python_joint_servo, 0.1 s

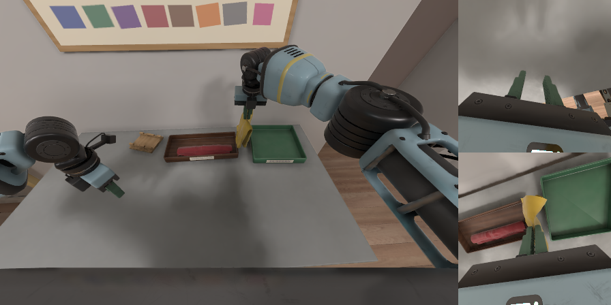R joints 117 1 -94 36 -90 80 -145, 701 -71 183, 19 3 -98, 1 -100 -3, 4. L joints 101 73 -81 124 84 -89 24, 400 343 132, 0 0 -100, -46 -89 0, 36. Torso joints 422. Base. Head 0 49. Camera 184 1 547, 66 0 -75, 0 -100 0
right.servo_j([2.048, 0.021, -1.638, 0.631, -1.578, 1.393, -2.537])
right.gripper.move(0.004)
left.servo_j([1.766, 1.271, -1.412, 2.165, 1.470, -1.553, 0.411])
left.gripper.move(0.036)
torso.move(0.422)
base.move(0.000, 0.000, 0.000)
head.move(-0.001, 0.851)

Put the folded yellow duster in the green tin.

right.servo_j([2.048, 0.018, -1.638, 0.626, -1.578, 1.393, -2.539])
right.gripper.move(0.000)
left.servo_j([1.765, 1.273, -1.413, 2.164, 1.469, -1.551, 0.408])
base.move(0.000, -0.001, 0.000)
head.move(0.000, 0.850)
